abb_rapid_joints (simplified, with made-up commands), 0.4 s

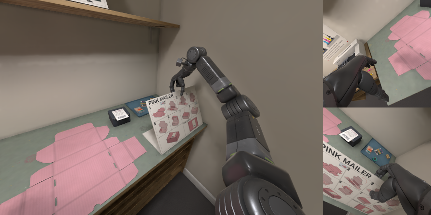R joints 103 70 -62 71 81 -98 -1, 487 -537 265, -21 0 -98, 98 -1 -21, 44, tips 15 17 124, 24 77 126, 6 77 125, -10 40 66, -22 39 60. L joints 48 65 -17 133 64 -99 46, 411 299 170, 0 0 -100, -100 0 0, 96, tips 15 12 123, 21 -106 124, 4 -106 125, -13 -107 122, -28 -104 102. Torso joints 220. Base. Head -41 28. Camera 118 -61 528, 61 -59 -54, -66 -75 7
T_ROB_R: MoveAbsJ [103.0,70.1,-62.4,70.9,80.7,-97.7,-0.9], v10, fine, tool0;
T_ROB_R: g_MoveTo 44.4;
T_ROB_R: Set_thumb [15.3,17.3,124.4];
T_ROB_R: Set_index [23.8,76.6,125.6];
T_ROB_R: Set_middle [6.1,77.0,125.4];
T_ROB_R: Set_ring [-10.1,39.8,65.7];
T_ROB_R: Set_little [-21.8,39.0,59.5];
T_ROB_L: MoveAbsJ [48.4,65.4,-17.2,133.2,64.4,-98.6,46.1], v10, fine, tool0;
T_ROB_L: g_MoveTo 96.0;
T_ROB_L: Set_thumb [15.0,12.0,123.1];
T_ROB_L: Set_index [21.1,-105.7,124.2];
T_ROB_L: Set_middle [3.9,-106.2,125.3];
T_ROB_L: Set_ring [-12.6,-106.9,121.5];
T_ROB_L: Set_little [-28.2,-104.4,102.2];
Set_torso [220.4];
Set_base [0.0,0.0,0.0];
Set_head [-41.4,27.6];

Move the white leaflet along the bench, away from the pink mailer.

T_ROB_R: MoveAbsJ [100.7,71.5,-62.4,72.8,81.6,-95.6,-0.2], v40, fine, tool0;
T_ROB_R: g_MoveTo 43.7;
T_ROB_R: Set_thumb [15.3,17.9,124.4];
T_ROB_R: Set_index [23.7,75.8,125.6];
T_ROB_R: Set_middle [6.3,76.7,125.4];
T_ROB_R: Set_ring [-10.1,39.9,65.5];
T_ROB_R: Set_little [-21.5,39.0,59.5];
Set_base [0.1,0.0,0.0];
